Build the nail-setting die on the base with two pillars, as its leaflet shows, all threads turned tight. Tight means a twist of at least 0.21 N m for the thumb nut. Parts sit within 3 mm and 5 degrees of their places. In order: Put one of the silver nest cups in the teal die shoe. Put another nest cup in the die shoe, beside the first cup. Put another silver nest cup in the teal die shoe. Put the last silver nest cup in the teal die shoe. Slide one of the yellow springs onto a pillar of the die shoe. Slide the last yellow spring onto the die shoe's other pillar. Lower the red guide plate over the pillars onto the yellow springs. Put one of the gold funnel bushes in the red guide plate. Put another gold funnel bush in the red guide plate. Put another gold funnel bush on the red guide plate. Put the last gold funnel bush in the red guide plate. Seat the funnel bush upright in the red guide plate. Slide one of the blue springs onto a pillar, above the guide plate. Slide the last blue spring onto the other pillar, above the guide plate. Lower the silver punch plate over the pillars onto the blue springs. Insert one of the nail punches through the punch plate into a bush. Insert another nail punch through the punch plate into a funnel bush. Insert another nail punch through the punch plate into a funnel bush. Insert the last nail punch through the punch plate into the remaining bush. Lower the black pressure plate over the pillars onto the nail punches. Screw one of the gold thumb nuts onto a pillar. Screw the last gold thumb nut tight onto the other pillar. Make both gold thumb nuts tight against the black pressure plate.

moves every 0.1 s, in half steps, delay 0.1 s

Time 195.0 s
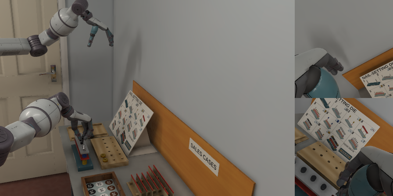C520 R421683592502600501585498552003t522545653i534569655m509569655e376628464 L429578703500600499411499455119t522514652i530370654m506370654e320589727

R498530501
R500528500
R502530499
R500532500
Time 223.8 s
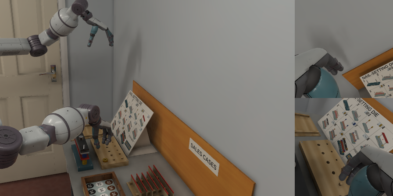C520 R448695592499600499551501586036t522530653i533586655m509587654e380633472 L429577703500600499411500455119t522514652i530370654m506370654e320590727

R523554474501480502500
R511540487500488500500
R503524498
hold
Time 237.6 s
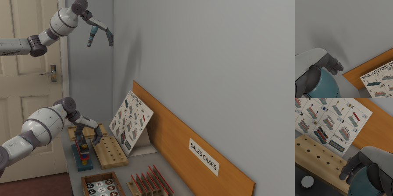C520 R431690590499600499593501537051t525517654i533588654m509589655e365651473 L429577704500600499411499455119t522514652i530370654m506370654e320589727

R536500484t498512499
R527500469t494510499
R510500459t492506499
R494500460t490500499
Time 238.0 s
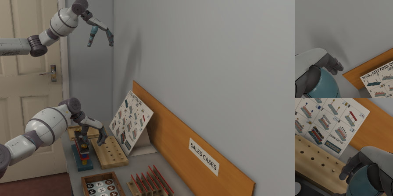C520 R437690587499600500593501536034t529534653i533588654m509589655e367651473 L429578704500600499411499455119t522514652i530370654m506370654e320589727

R489502474t490495500
Rt492491501
Rt495488502
Rt498490501
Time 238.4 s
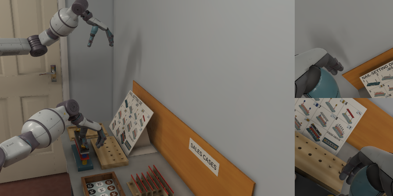C520 R436690583499600500593501537034t518534652i533588654m509589655e365648468 L429578703500600499411499455119t522514652i530370654m506370654e320590727

Rt500491501
R500498497500490500500t502492501e505482486
R504494492500472500500t504492501
R503494493500450500500t505493501
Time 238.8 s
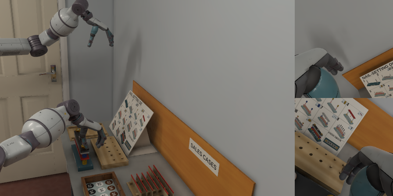C520 R436690582499600499591501541041t517527653i533588654m509589655e365647468 L429578703500600499411499455119t522514652i530370654m506370654e320590727

R494496502500428500500t503499501
R484500509501414502500t502503500
R480500510501412502500t501505500
R477500509501414502500
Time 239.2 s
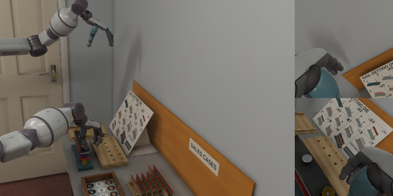C520 R434689583500600499560501580043t521525653i533588654m509589655e368636461 L429577703500600499411499455119t522514652i530370654m506370654e320590727

R476500508501414502500e528468505
R475500503502414503500
R474502499502412503500
R473504497502412503500t500502500i500499501m500497500
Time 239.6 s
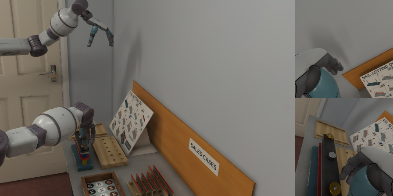C520 R429689584500600499506501600040t522528653i533588654m509589655e373629462 L429578703500600499411499455119t522514652i530370654m506370654e320590727

R479502495500426503500t500505500i500496501m500494500
R484502494500446503500i500495500
R490502497498470501500t500505500i500493500m500494500
Rt500505500i500493500m500494500
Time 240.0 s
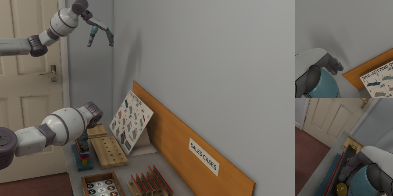C520 R425690583499600500461500592031t522532653i533584655m509583655e377632468 L429578703500600499411499455119t522514652i530370654m506370654e320590727

Ri500494500m500494500
R499500498t499499500i500493500m500494500
Ri500498500m500497500
Rt501512497i500495498m499495498
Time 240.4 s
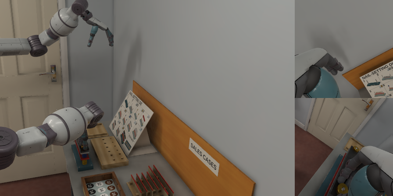C520 R425690583499600500459500591023t521533654i534577656m509577655e378632469 L429577703500600499411499455119t522514652i530370654m506370654e320590727

Rt502522494i499491496m499491495
R500500497500504500500t503528491i498487495m499488494
R500500500500522500500
R500500500500546500500
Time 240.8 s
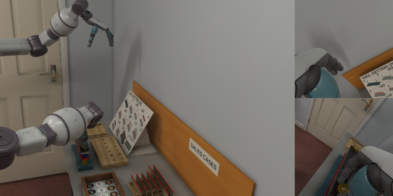C520 R425690583499600500461500592019t521536653i534576654m509576654e378632469 L429578703500600499411499455119t522514652i530370654m506370654e320590727

R500498500500566500500i498487496
R500498500502576499500
R498498501502580499500e463490455
R498498501502582499500e451530473
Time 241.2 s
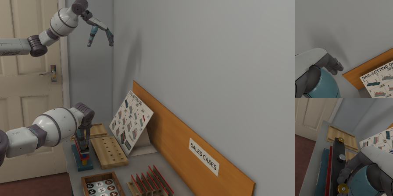C520 R425690583499600499505501600019t521536653i534576655m509576654e373629461 L429578703500600499411499455119t522514652i530370654m506370654e320590727

R500500503502584499500e436580497
R500500503500588497500e425614519
R500500500500594497500e434612535
R502500499499600498500
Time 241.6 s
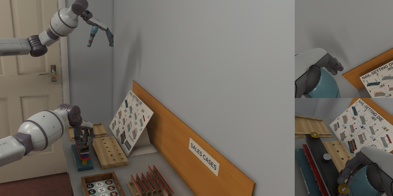C520 R425690583498600500559501580019t518536653i534574654m509577654e362641460 L429578703500600499411499455119t522514652i530370654m506370654e320590727

R503500500499606498500
R503500500496612498500t508525493m499486494
R503498500496614498500
R503498500496604498500t511525493
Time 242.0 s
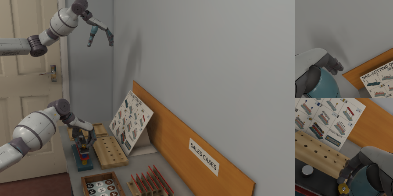C520 R425690583498600501598501521018t516537652i535574654m509576654e353662473 L429577703500600499411499455119t522514652i530370654m506370654e320590727

R500498500496584498500
R500498500497558500500t513526492
R500500503497530500500
hold
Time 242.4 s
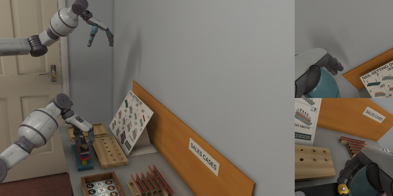C520 R425690583499600501596501470018t517536653i535574654m509576654e351676493 L429577703500600499411499455119t522514652i530370654m506370654e320590727

R500500500t512526492m500488495
hold
Rt510521494i497490496m500490496
R501498502t503508499i499496499m499496499
R501496502t499500500i500501500m499500500
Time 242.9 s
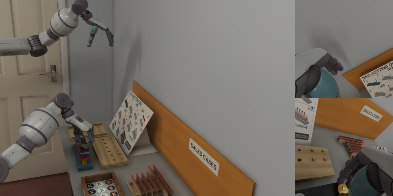C520 R425690583499600500595501469019t518536653i535575654m509576654e352676495 L429578703500600499411499455119t522514652i530370654m506370654e320590727

Rt499500500
R500496500500498500500t500500499i500501500m500501499
R500496500500480500500t501500499i500501500
R500498500500458500500t501498500i500503500m500502500e505468442
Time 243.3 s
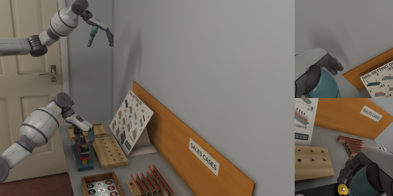C520 R425689583499600499595501469022t516534653i535576655m508578655e352676496 L429578703500600499411499455119t522514652i530370654m506370654e320590727

R499500498500428500500t502494500i500508500m500507500
R499500498500404500500t503494500i499508500
R499500498501388502500t503497500
R499500498504386502500t502501500
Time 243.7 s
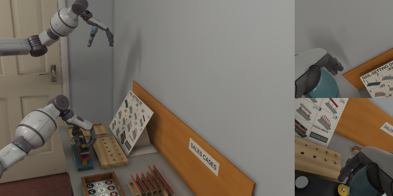C520 R425689583499600498599501513033t519530653i535583655m508583654e353667480 L429578703500600499411499455119t522514652i530370654m506370654e320590727

R502498499504392502500
R500500500504400502500
R502500499504412502500m501500500
R502502499504426502500
